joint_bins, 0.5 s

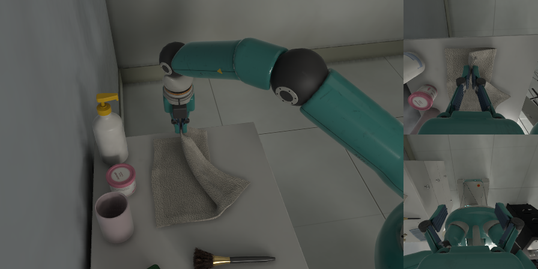R joints -40 32 73 -15 88 42, 438 26 1087, 0 0 -100, 0 -100 0, 96. L joints 44 38 62 -7 60 -48, 477 613 864, 17 -2 -98, -8 -100 0, 4. Torso joints 485. Camera -291 675 1584, 71 -11 -70, -16 -99 -1

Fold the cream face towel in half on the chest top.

128 128 128 128 128 128 255 140 164 85 137 132 111 1 128
